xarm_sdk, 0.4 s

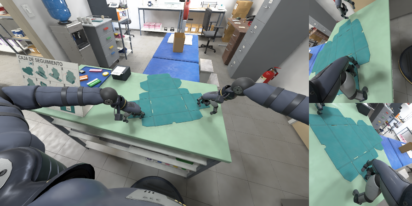R 566 -151 55, -11 -11 -99, 64 75 -16, 41, tips 15 8 117, 15 85 118, 6 44 74, -10 41 66, -22 39 59. L 408 228 13, -10 12 -99, -64 75 15, 42, tips 15 -8 117, 15 -86 118, 6 -44 74, -10 -40 67, -22 -39 60. Base. Head 16 49. Camera 125 22 533, 64 19 -75, 28 -96 0
right.set_servo_cartesian([565.7, -150.5, 54.8, -171.0, -0.7, 139.2])
right.set_gripper_position(366)
right.move_thumb(14.9, 8.1, 117.5)
right.move_index(14.9, 85.1, 118.2)
right.move_middle(6.1, 43.9, 74.5)
right.move_ring(-10.2, 40.6, 65.9)
right.move_little(-21.5, 39.0, 59.2)
left.set_servo_cartesian([408.3, 228.0, 13.3, 171.2, 0.3, -139.7])
left.set_gripper_position(372)
left.move_thumb(14.7, -8.0, 117.0)
left.move_index(15.5, -86.1, 117.6)
left.move_middle(6.2, -43.9, 74.5)
left.move_ring(-9.9, -40.2, 66.5)
left.move_little(-21.7, -38.9, 60.0)
base.move(0.0, 0.0, 0.0)
head.move(16.4, 48.5)

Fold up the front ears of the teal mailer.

right.set_servo_cartesian([666.8, -106.3, 60.1, -171.3, -0.3, 116.8])
right.set_gripper_position(367)
right.move_thumb(14.4, 7.9, 117.6)
right.move_index(14.9, 85.4, 118.3)
right.move_middle(6.1, 44.0, 74.5)
right.move_ring(-10.3, 39.9, 66.0)
right.move_little(-21.0, 38.9, 59.8)
left.set_servo_cartesian([408.5, 228.4, 13.1, 171.1, 0.3, -139.7])
left.set_gripper_position(370)
left.move_thumb(13.9, -8.2, 117.9)
left.move_index(15.3, -85.2, 118.2)
left.move_middle(6.5, -43.4, 74.8)
left.move_ring(-9.9, -40.2, 66.8)
left.move_little(-21.1, -38.9, 59.8)
base.move(-0.2, 0.0, 0.0)
